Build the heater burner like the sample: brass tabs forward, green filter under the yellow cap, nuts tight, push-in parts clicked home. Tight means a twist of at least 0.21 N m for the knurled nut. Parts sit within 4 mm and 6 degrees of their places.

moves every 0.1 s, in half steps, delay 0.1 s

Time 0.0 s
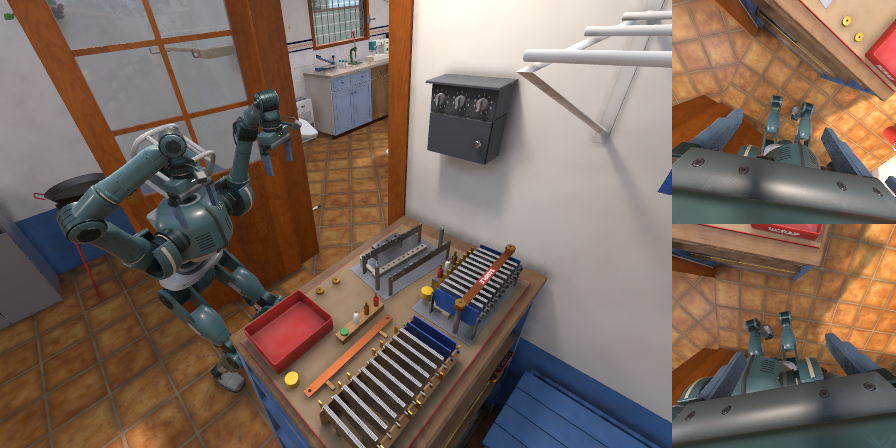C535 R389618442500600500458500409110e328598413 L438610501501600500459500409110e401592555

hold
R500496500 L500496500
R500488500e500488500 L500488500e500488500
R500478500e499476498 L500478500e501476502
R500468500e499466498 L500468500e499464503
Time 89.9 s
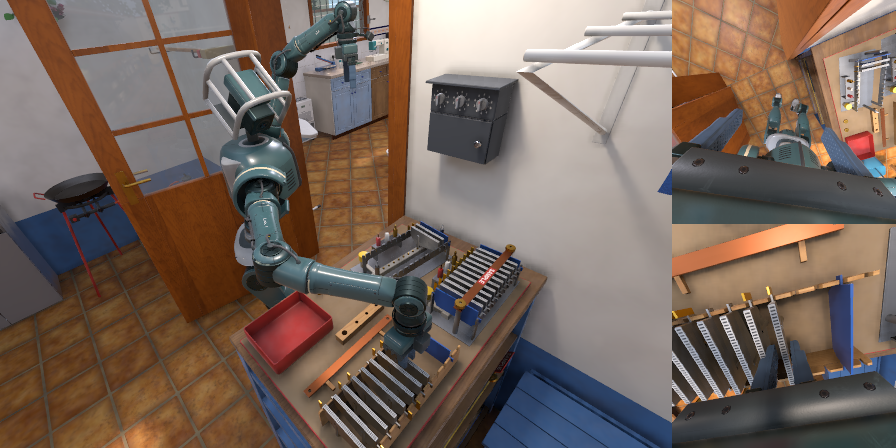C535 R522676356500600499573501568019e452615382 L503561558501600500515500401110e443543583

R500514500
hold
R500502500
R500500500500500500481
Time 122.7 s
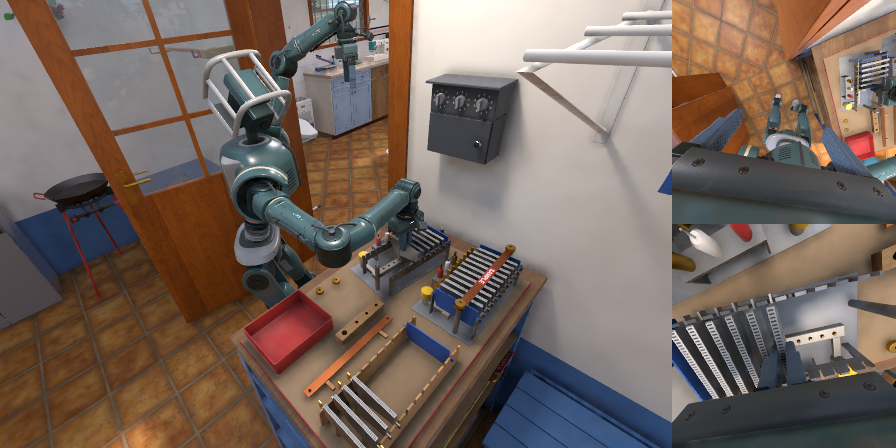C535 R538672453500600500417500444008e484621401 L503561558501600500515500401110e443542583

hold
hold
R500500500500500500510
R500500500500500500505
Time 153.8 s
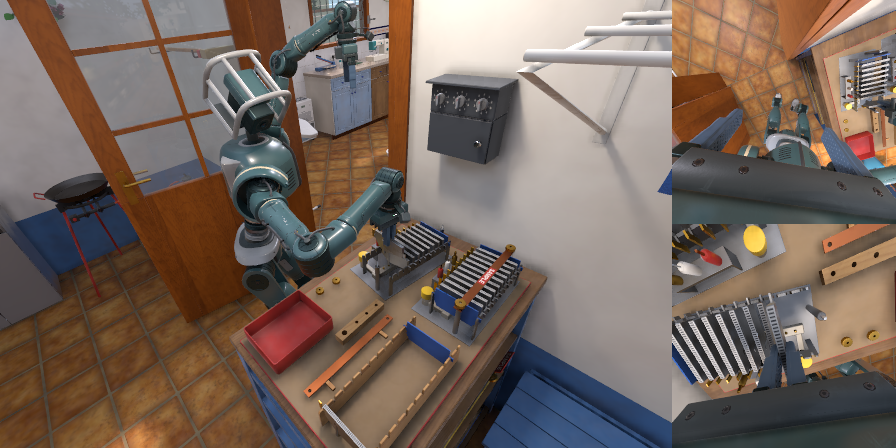C535 R524660443500600499417499444008e472619391 L503561558501600500515500401110e443542583

R500560500
R500544500
R500530500
R500520500
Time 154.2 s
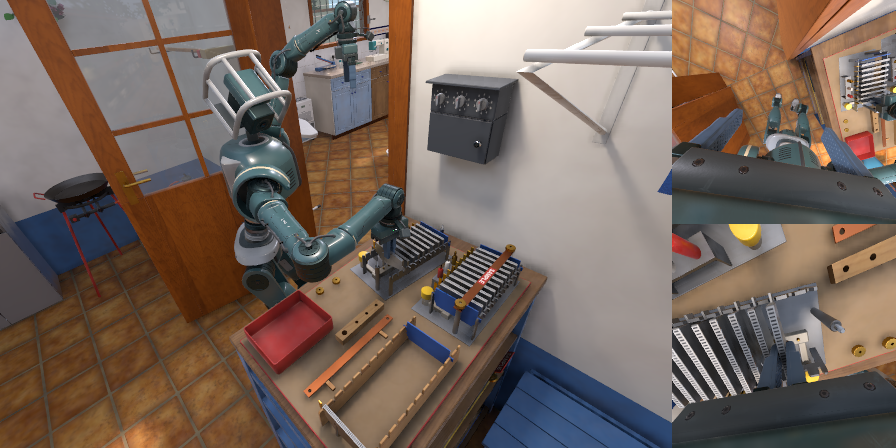C535 R524671443499600500417499444008e471622391 L503561558501600500515500401110e443542583

R501510499
hold
hold
hold
R501500501499500499510
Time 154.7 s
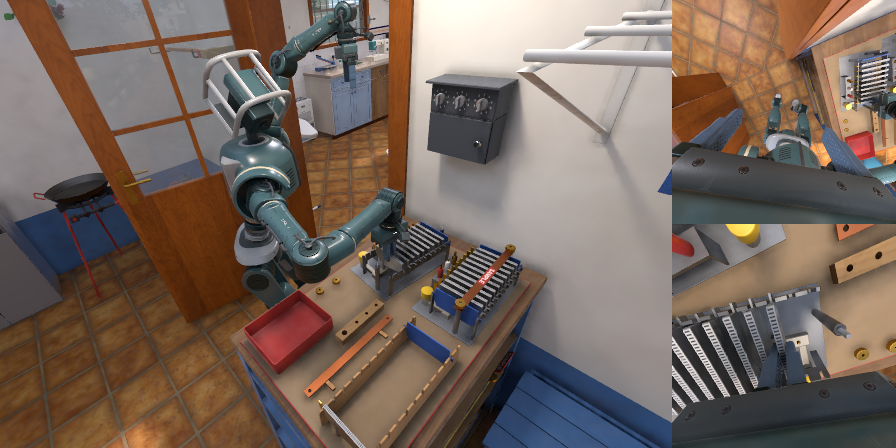C535 R524672443499600500417499444008e471622391 L503561558501600500515500401110e443542583

R501500501499500499505
hold
hold
hold
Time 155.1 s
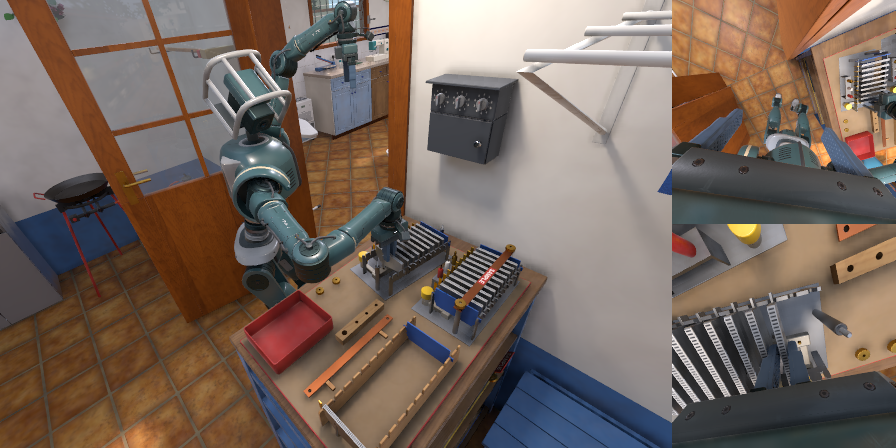C535 R524672443500600499417499444013e471622391 L503561558501600500515500401110e443542583

hold
hold
hold
hold
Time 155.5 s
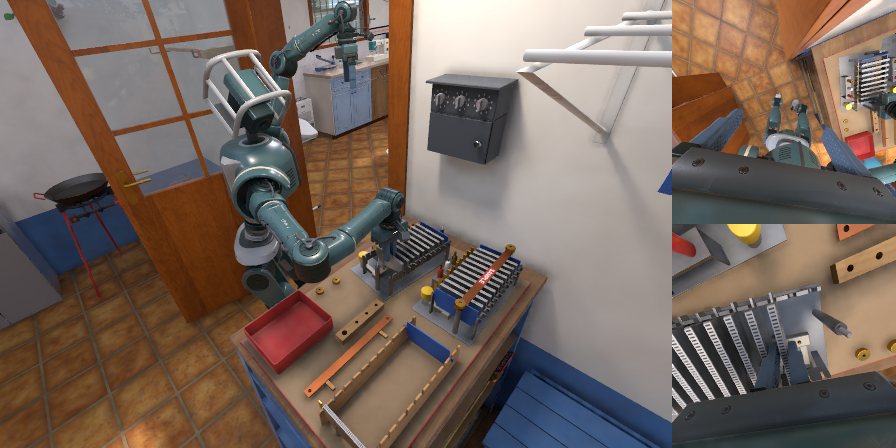C535 R524672443500600499417499444013e471622391 L503561558501600500515500401110e443542583

hold
R499476499
R499450496500502500500
R493432482500514500500
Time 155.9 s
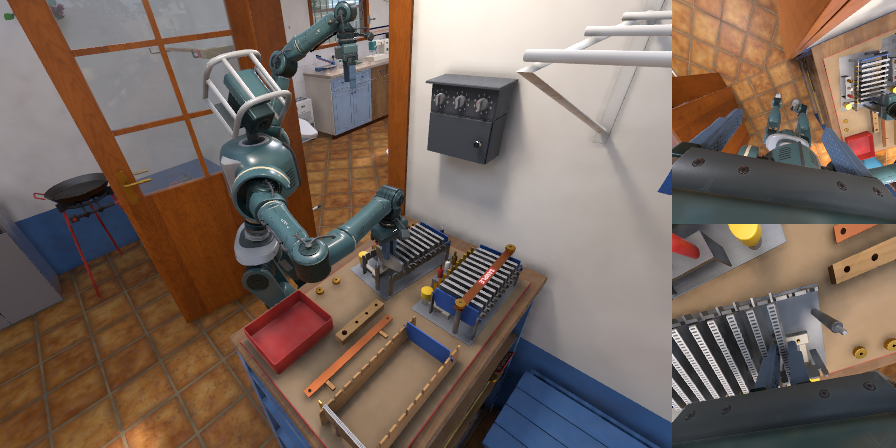C535 R524667443500600499417499445013e471621391 L503561558501600501515500401110e443542583

R485430459501530501506
R473456431501548501500
R468488408500564500500
R464506398500572500500
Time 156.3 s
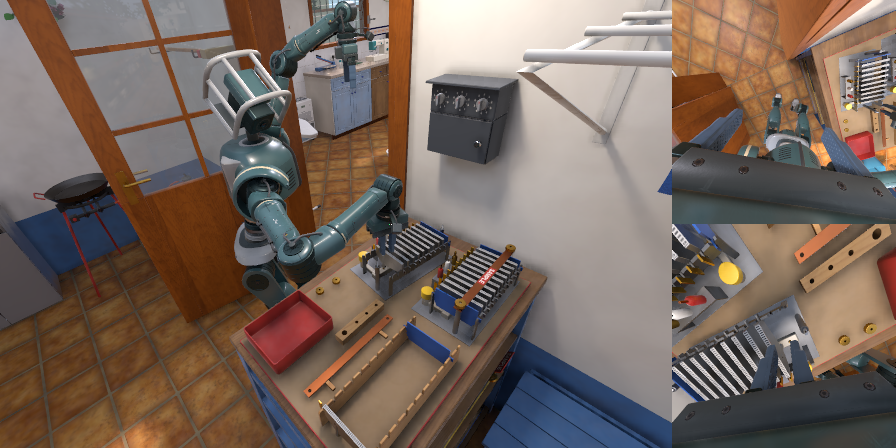C535 R519657429499600500403499476019e460617385 L503561558500600500515500401110e443542583

R464510398500574500500
R464512398500574500500
R465512399500572500500
R464512398500572500500
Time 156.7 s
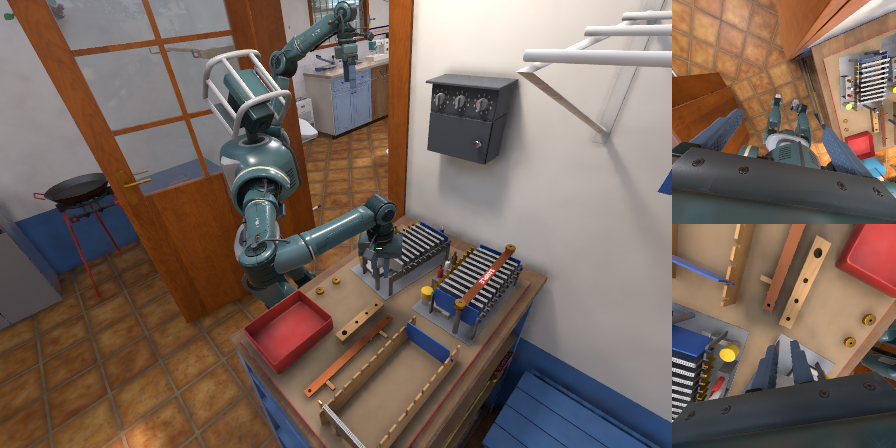C535 R512660406499600500405499532019e442611380 L503561558500600500515500401110e443542583

R465512397500572500500e436484495
R465512397500572500500e446488500
R467510398500572500500e453488501
R464512398500572500500e463488503
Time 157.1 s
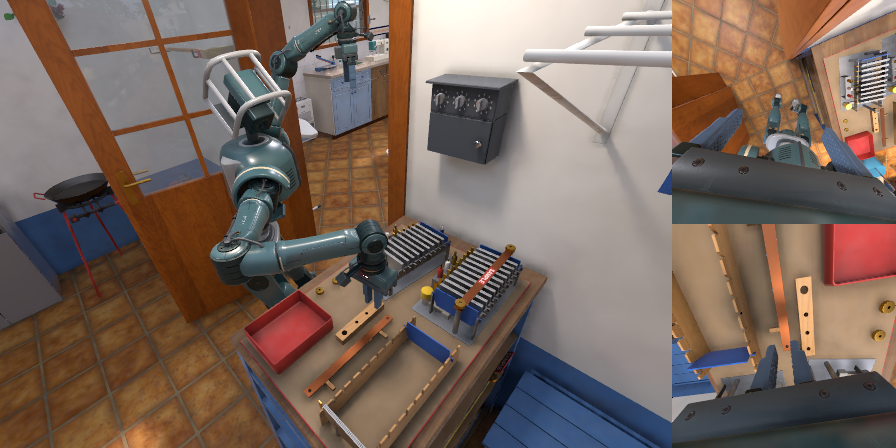C535 R504662383500600501436499577019e429608379 L503561558500600500515500401110e443543583

R465512399500572500500e469492503
R464510398499574501500
R465510397499572501500
R465512397500572500500
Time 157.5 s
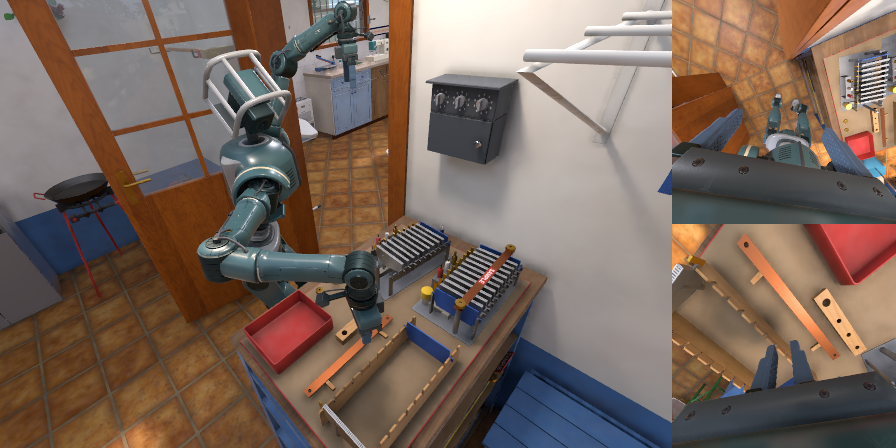C535 R497664360500600501487499599019e424606380 L503561558501600500515500401110e443543583

R465512399500572500500
R465512399499572501500
R467510398499572501500
R468510402500568500500
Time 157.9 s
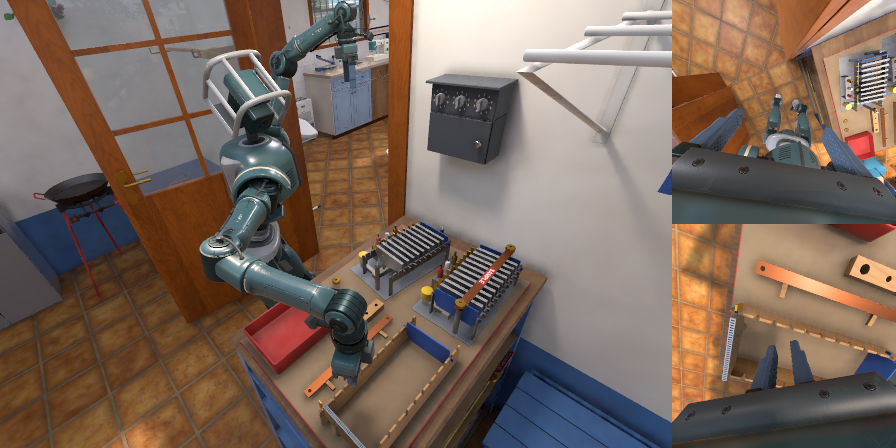C535 R490667340500600501535499594019e426606380 L503561558501600500515500401110e443543583

R472510412500562500500
R478508432499548501500
R486506455499530501500
R494504477499514501500
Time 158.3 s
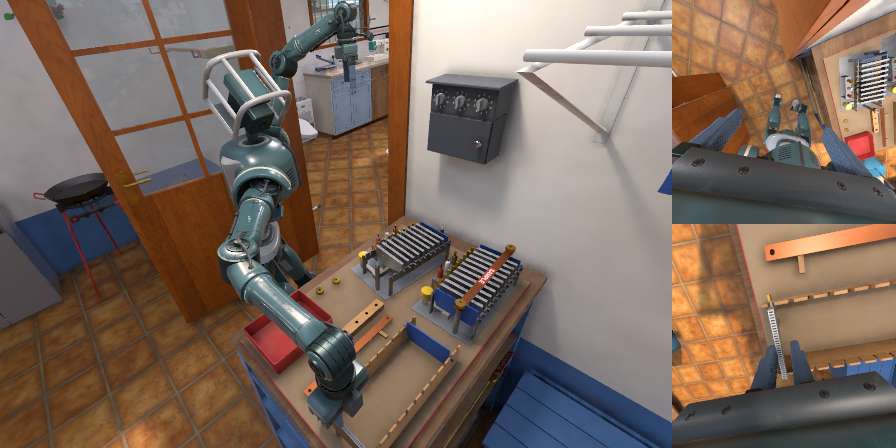C535 R484669322500600501572499570019e436610380 L503561557501600500515500401110e443543583

hold
R500500500499500499500
hold
R500500500500500500500
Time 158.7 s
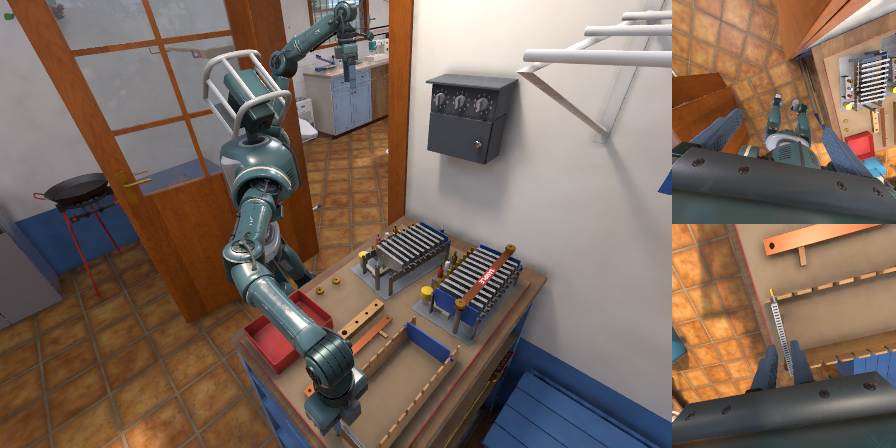C535 R484669321500600500573500568019e436610380 L503561558501600500515500401110e443543583

hold
hold
R503514500499500501500
R504530499497500503500
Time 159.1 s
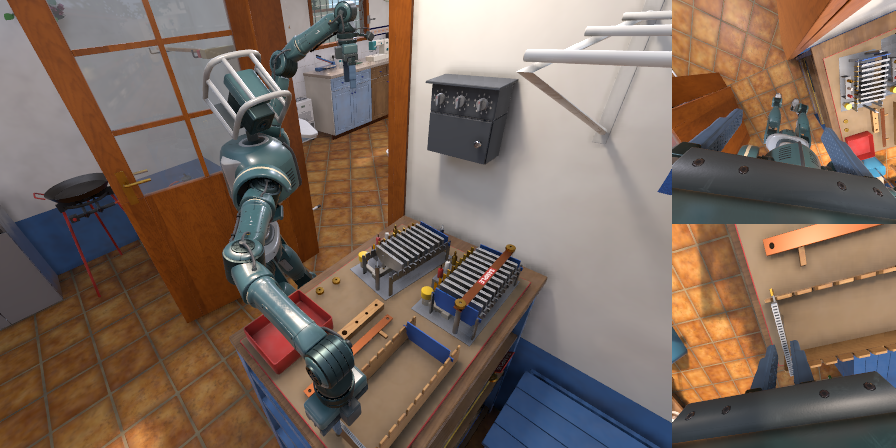C535 R484670321500600500573500568019e437610380 L503561558501600500515500401110e443543583

R504536499
R501532499
R500524500
R500516500
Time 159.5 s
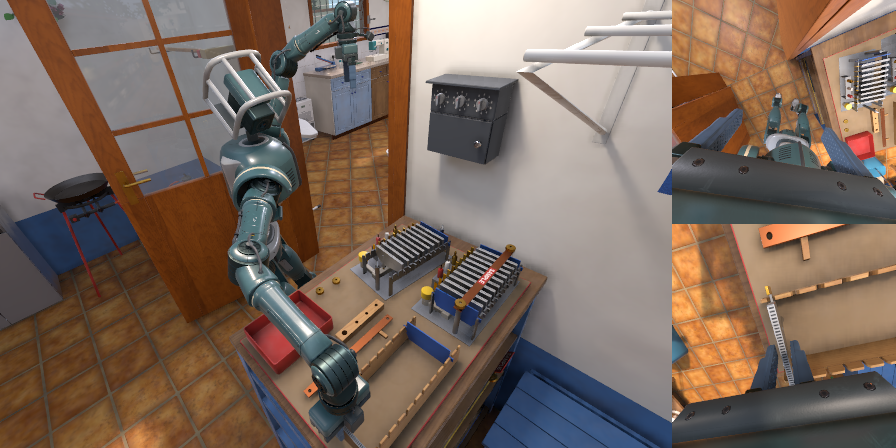C535 R485677321499600499573502568019e439611380 L503561558501600500515500401110e443543583

hold
hold
R500500500499500501481
hold
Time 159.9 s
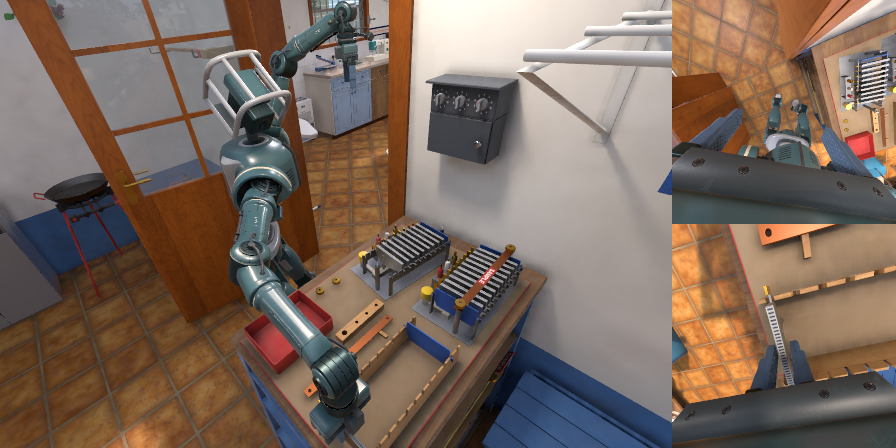C535 R485678321499600499573502568015e439611380 L503561558501600500515500401110e443543583

hold
hold
hold
hold
hold
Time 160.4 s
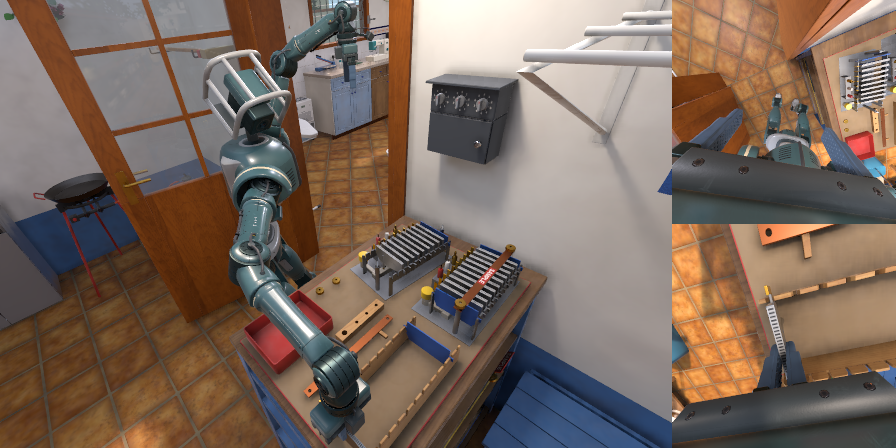C535 R485678321498600498573502568008e439611380 L503561558501600500515500401110e443543583

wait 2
R500496500
R499478501
R499454501
R500430503
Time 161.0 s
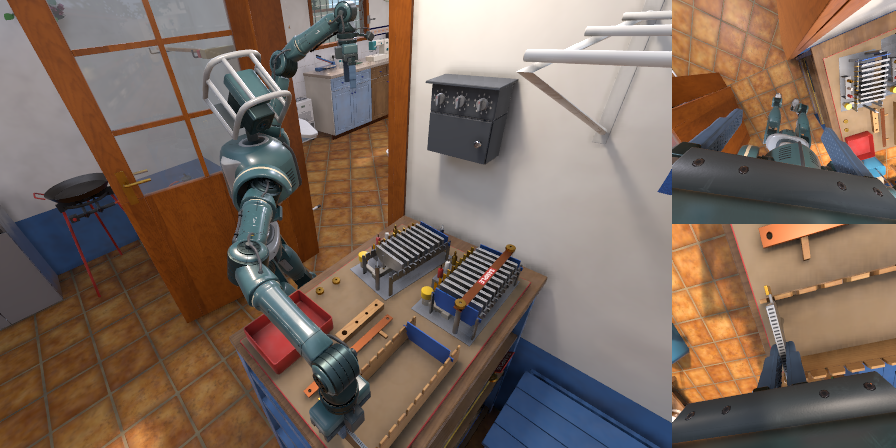C535 R485673321498600498573502568008e438610380 L503561557501600501515500401110e443543583

R503416511e486498497
R511422540e470494498
R519440568503502500500
R524464586501502501500
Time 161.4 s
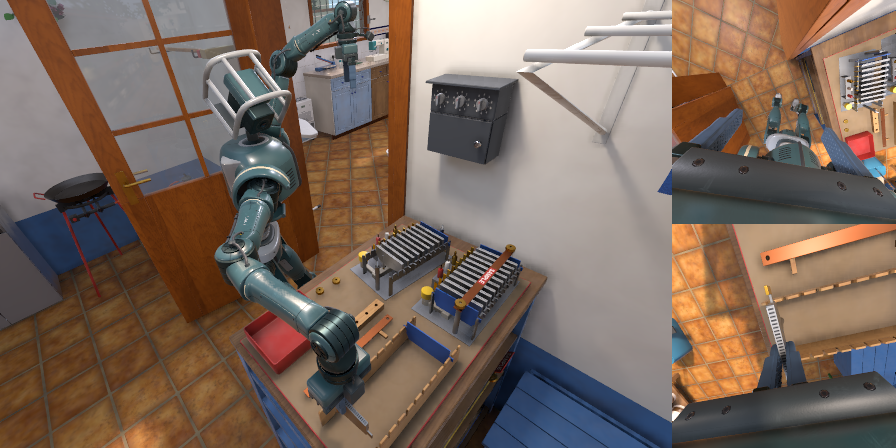C535 R487657329499600498574502568008e431608379 L503561557501600501515500401110e443542583

R528482596501504501500
R531490599503504500500
R532492601503504500500
R531492602501504499500
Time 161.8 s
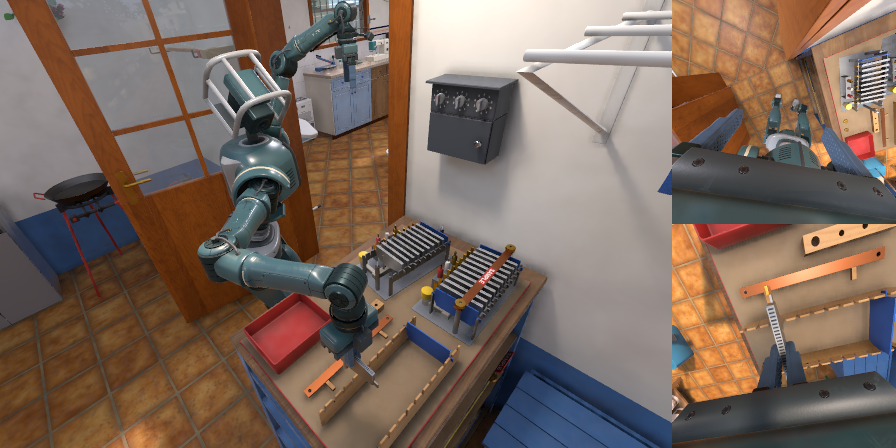C535 R493653350499600498575502566008e425606380 L503561558500600501515500401110e443542583

R531490602501504499500e497502500
R531490599503504500500e511512497
R532490601e520510497
R532490601501504501500
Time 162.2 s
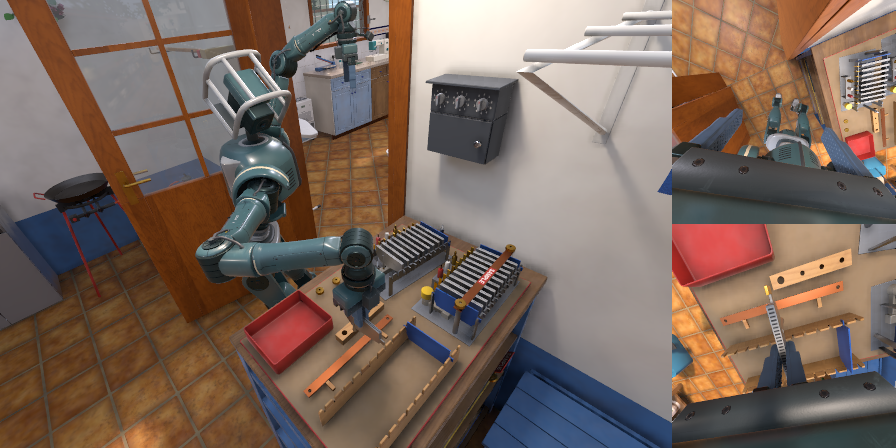C535 R499651372499600499577501564008e425607380 L503561557501600501515500401110e443542583

R531490599
R531490599501504499500
R529490598501504499500
R531488599501504501500
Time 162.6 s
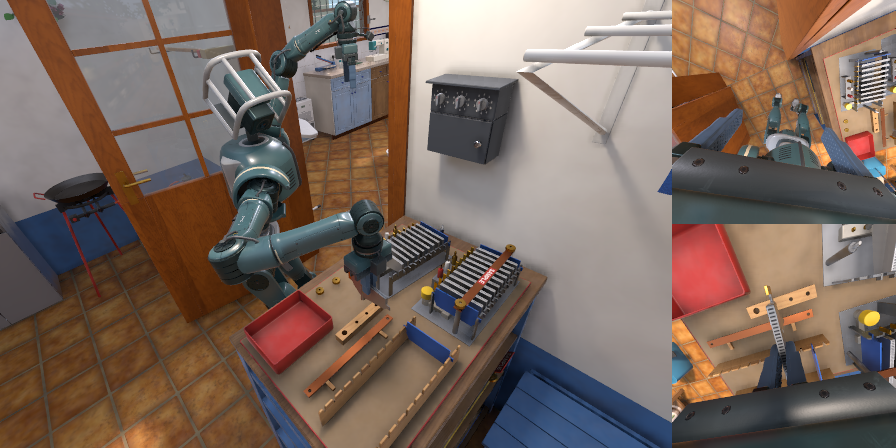C535 R506649394500600499579501561008e434609379 L503561558501600501515500401110e443543583

R532488598501504501500
R531490596500504500500
R529490598
R531490599501504499500
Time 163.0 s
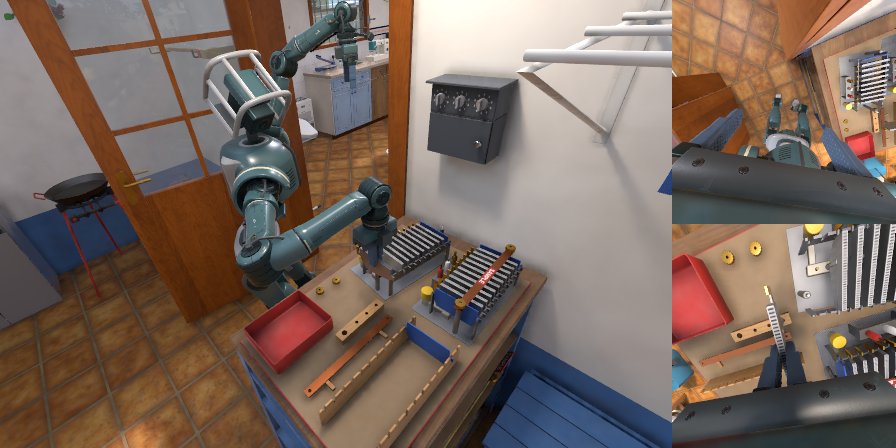C535 R512646416499600499581501559008e450613382 L503561558501600501515500401110e443543583

R531496596e581514522
R529506589500504500500e573512526
R525514579500504500500e564514527
R517524554e542510520
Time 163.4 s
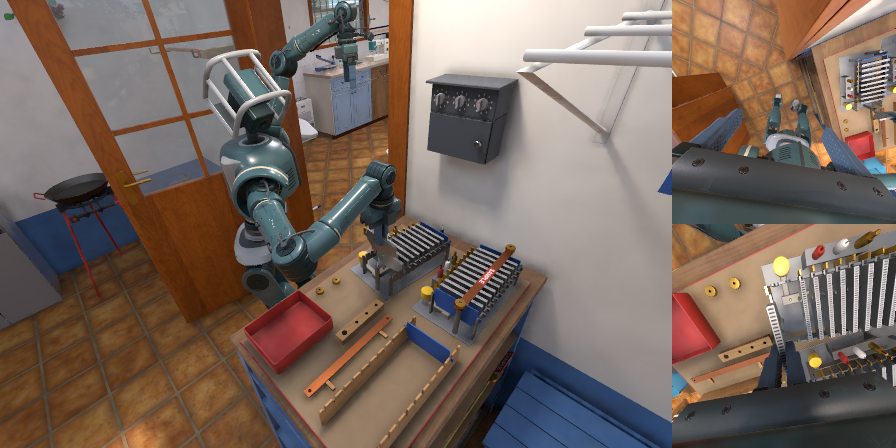C535 R517647434500600499582501557008e463616386 L503561558501600501515500401110e443542583

R508528528
R504518510
hold
hold
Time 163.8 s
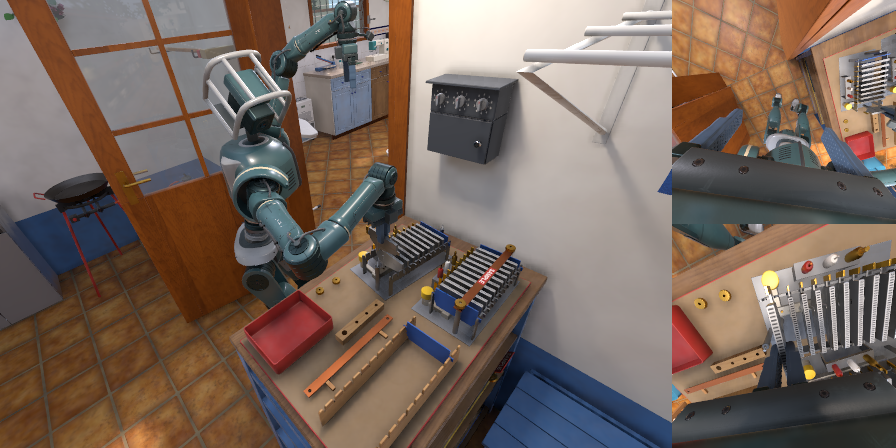C535 R519651440500600500583500556008e468617389 L503561557501600501515500401110e443543583

hold
R501522499
R504548499
R504564499
R501568499
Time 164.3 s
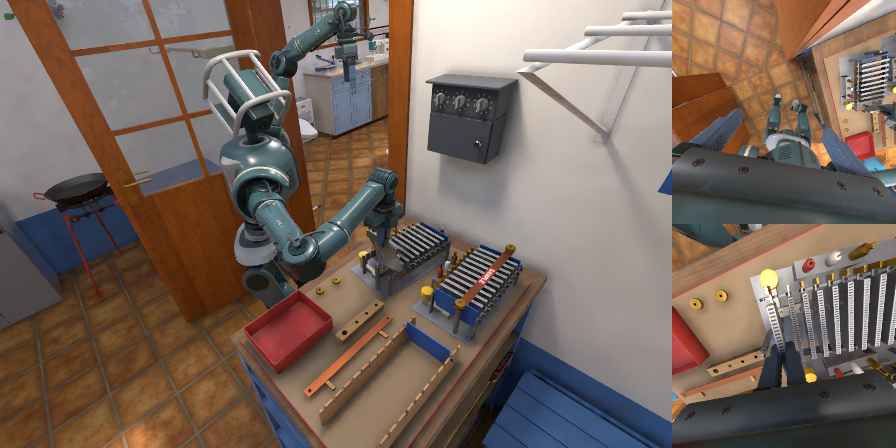C535 R519658440500600500583500556008e467619388 L503561558501600501515500401110e443543583

R500560500499502499500
R500544500
R500530500
R500520500
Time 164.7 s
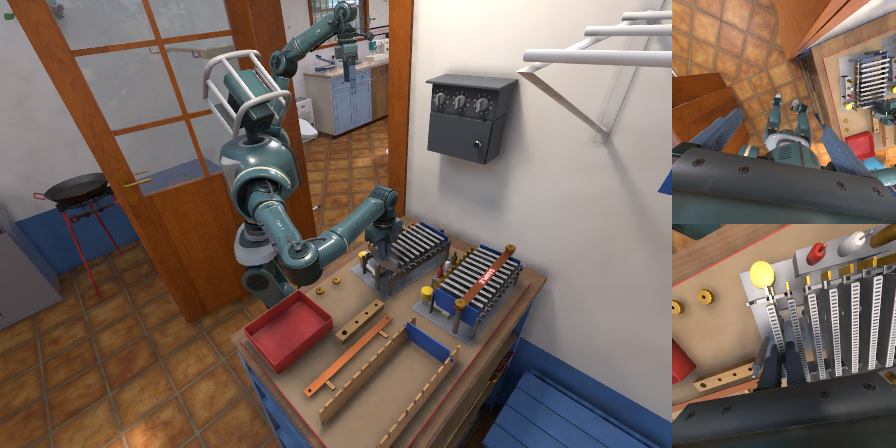C535 R519670440500600499583500556008e466621388 L503561558501600500515500401110e443543583

R501512501
hold
hold
hold
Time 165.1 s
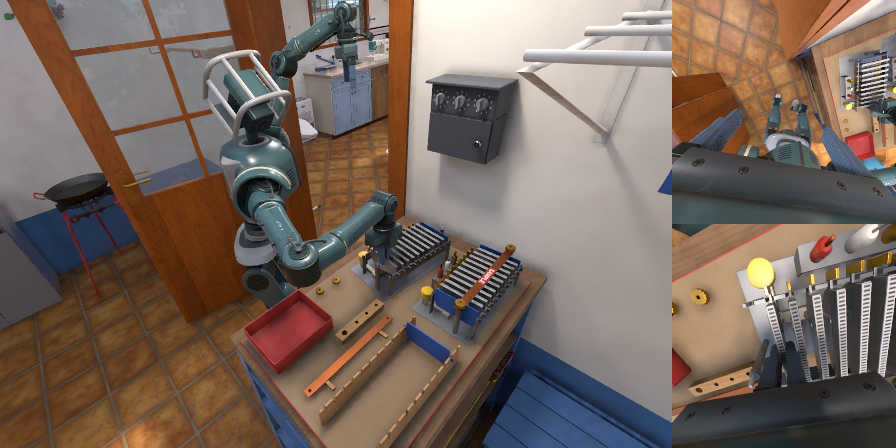C535 R519672440500600499583500556008e465622388 L503561558501600501515500401110e443543583

R503500500500500500510
R503500500500500500505
hold
hold
hold
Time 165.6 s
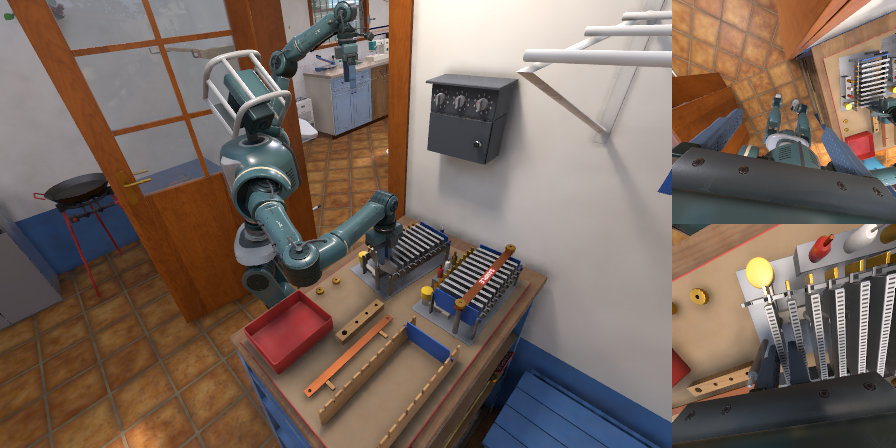C535 R520672440500600499583500556013e466622388 L503561558501600500515500401110e443543583

hold
hold
hold
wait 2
R499496499
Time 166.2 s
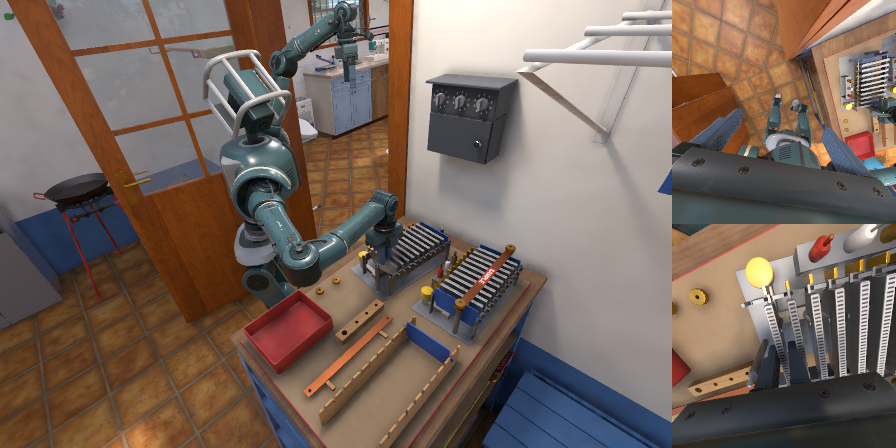C535 R520672440500600499583500556013e466622388 L503561558501600500515500401110e443543583

R499476499
R501452496501500499504
R506444472501498499500
R513450442500496500500
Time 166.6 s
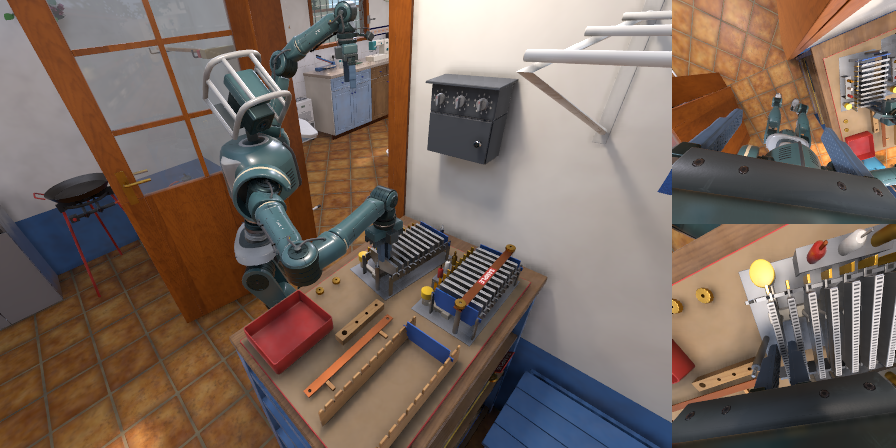C535 R520665439501600500583500556017e465620387 L503561558501600500515500401110e443543583

R517476415501496501500
R522504400501494501500
R525518394500492500500
R526518393500494500500
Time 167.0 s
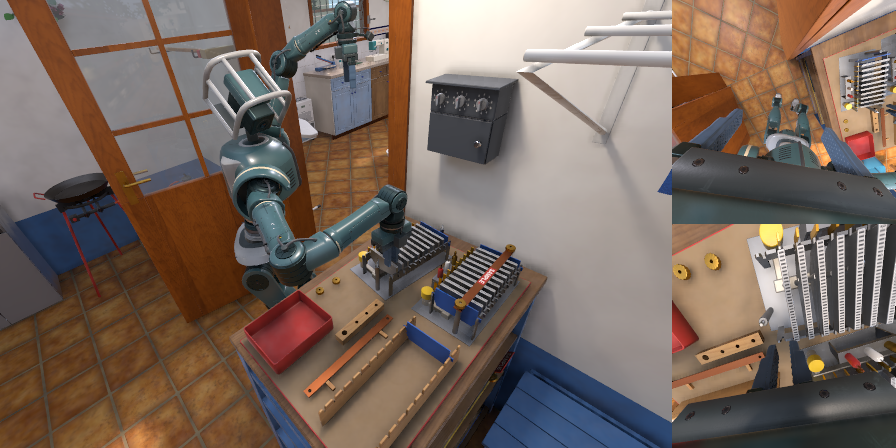C535 R524661422500600500581500559017e460618385 L503561558501600500515500401110e443543583

R526518393500494500500
R526518395499492499500
R525518394499492499500
R525518394500494497500
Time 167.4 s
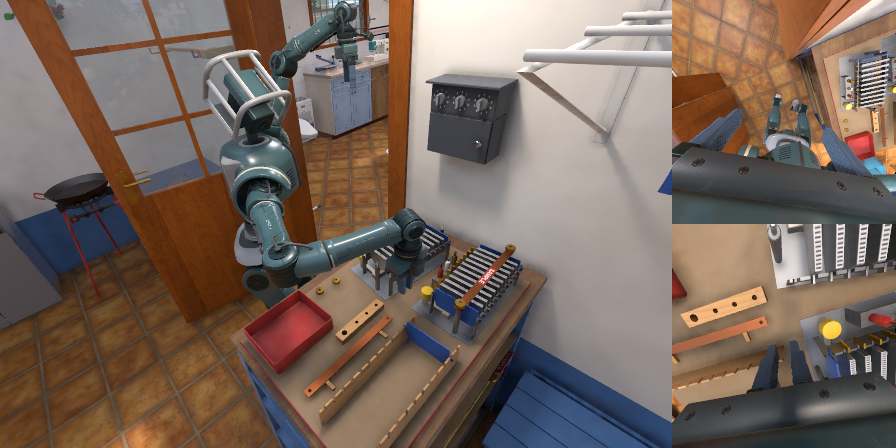C535 R530665399500600500577500563017e457617384 L503561558501600500515500401110e443543583

R525516400500494497500
R522516408500494500500
R519512428
R513508453499496499500
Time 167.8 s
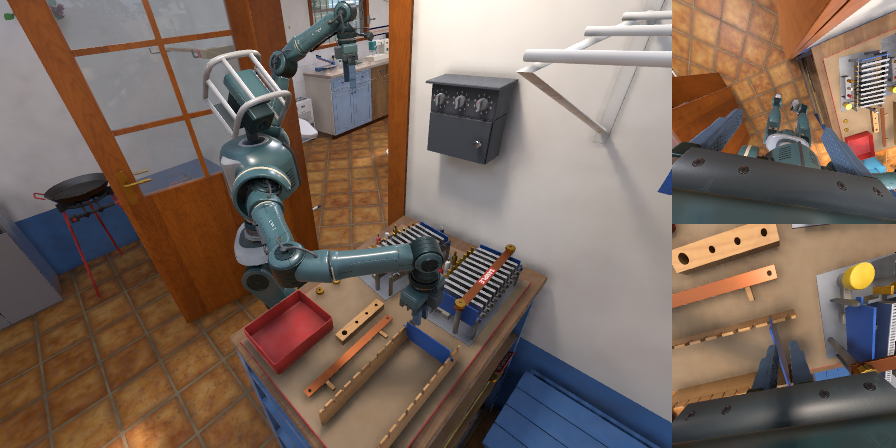C535 R535669375500600501574499567017e462620386 L503561558501600500515500401110e443543583

R507504479
R503500494
hold
hold
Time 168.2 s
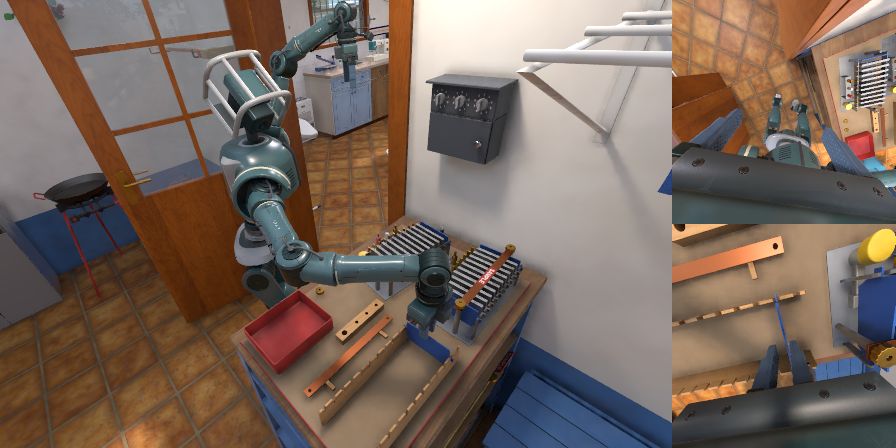C535 R537670370500600501573499568017e463620387 L503561558501600500515500401110e443543583

hold
hold
R504514499499500501500e506498503
R508528500496500501500e510502504
R507532501e506506503
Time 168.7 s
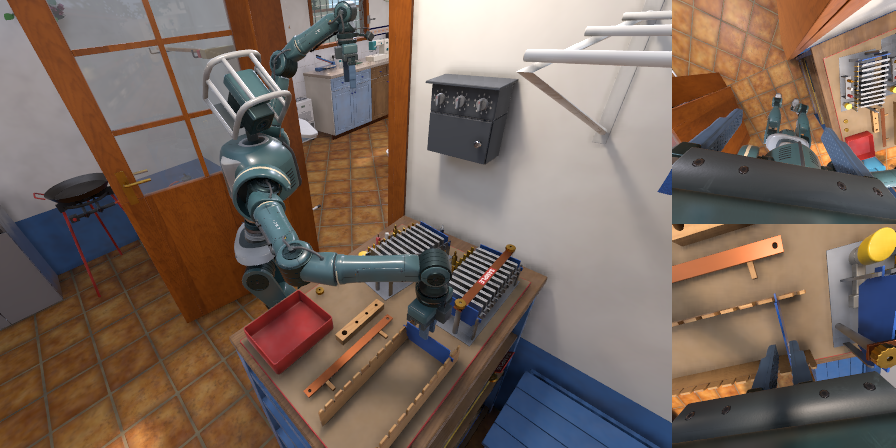C535 R537672370500600500573500568017e464620387 L503561558501600501515500401110e443542583

R501532501e500504500
R500524500e503504500
R500514500
hold
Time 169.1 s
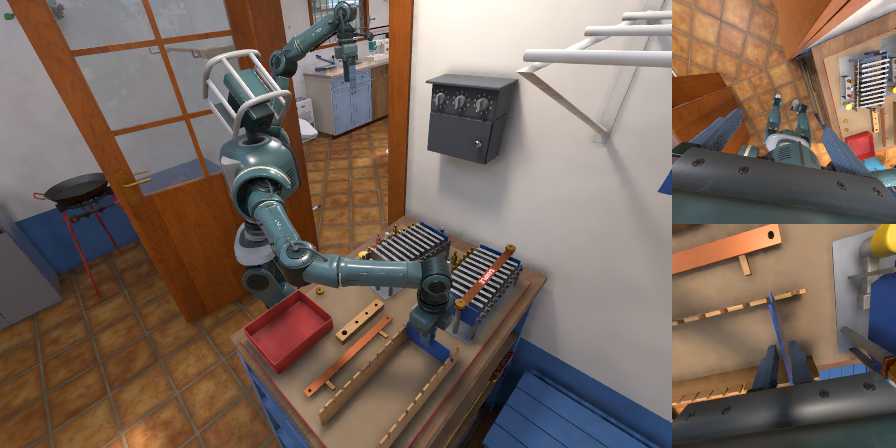C535 R538678371500600499573501568017e465621387 L503561558501600500515500401110e443542583

hold
hold
R500500500500500500483
hold
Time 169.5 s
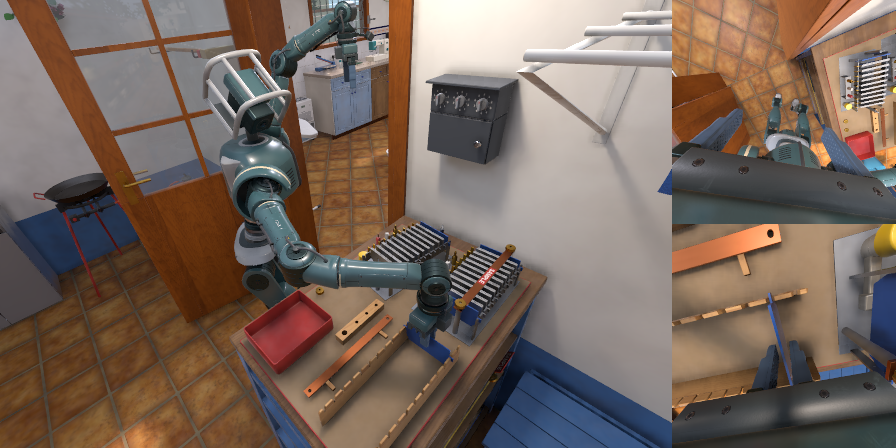C535 R538678371500600499573501568017e464621387 L503561558501600500515500401110e443542583

hold
hold
hold
hold
R500476500
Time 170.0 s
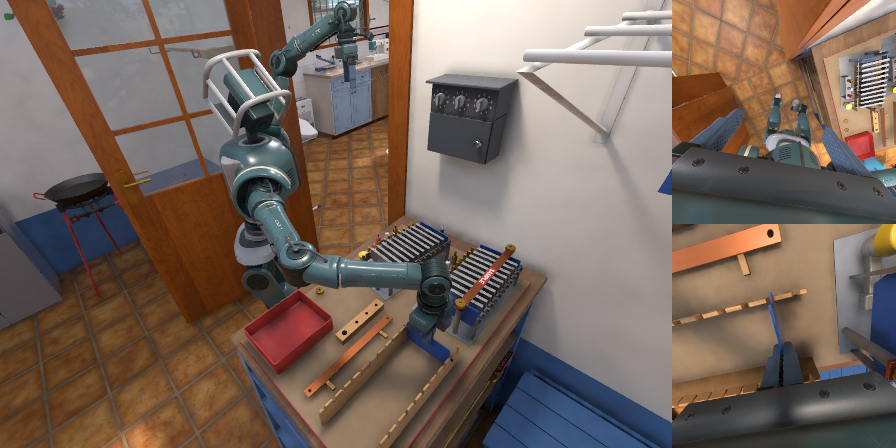C535 R538678371500600499573501568002e464621387 L503561558501600501515500401110e443542583

R500450500
R497422503
R496408513
R487416538500504500500
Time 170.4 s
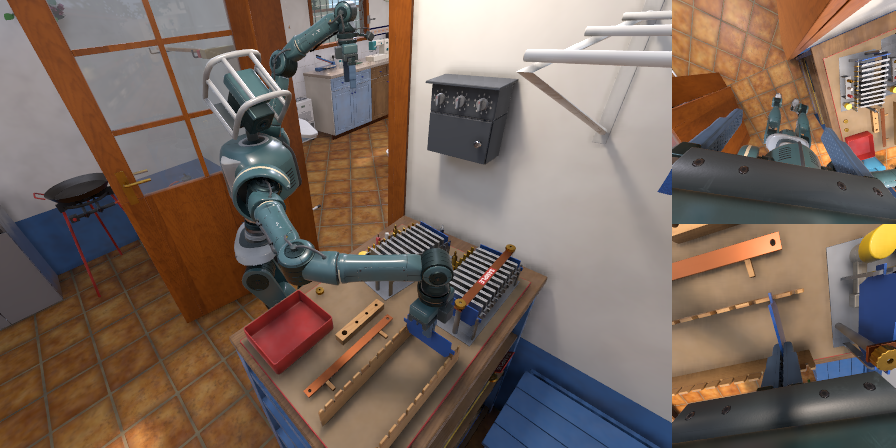C535 R538666371500600499573501568002e464618387 L503561558501600501515500401110e443542583

R477434568501506501500
R470458586501506501500
R468478599501506501500
R466486604501506501500
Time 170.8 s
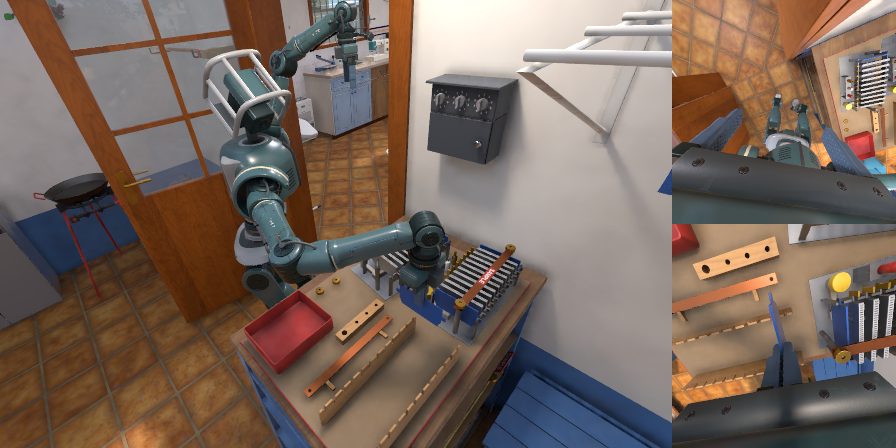C535 R533653384500600499576501565002e460616385 L503561558500600501515500401110e443542583

R466488604501506501500
R466488604501506501500
R466486604501508501500
R466488604501508501500
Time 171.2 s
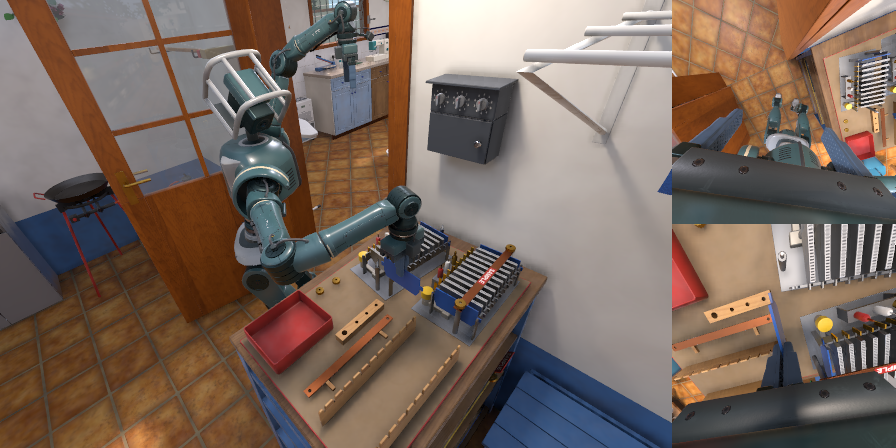C535 R525650409500600498579501561002e457615384 L503561558500600501515500401110e443542583

R466492604501506501500
R468502599501506501500
R473512589500506500500
R481522564503504500500e517500506
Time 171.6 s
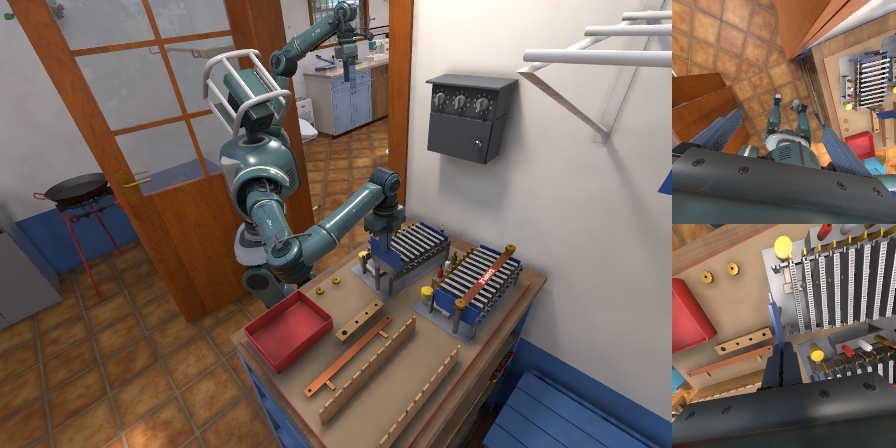C535 R517649430500600498582501557002e462617386 L503561558500600501515500401110e443542583

R490528532503502500500
R496520513
hold
hold
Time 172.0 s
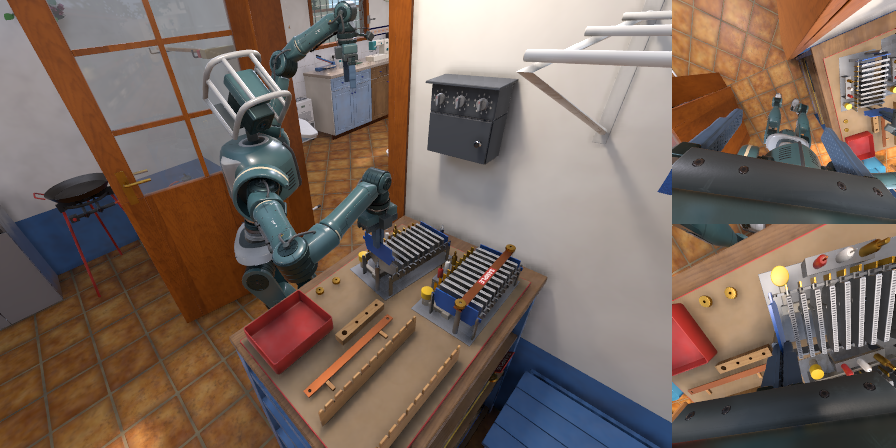C535 R515653437500600499583500556002e463617386 L503561557501600501515500401110e443543583

hold
R500518497
R500540497
R501556499
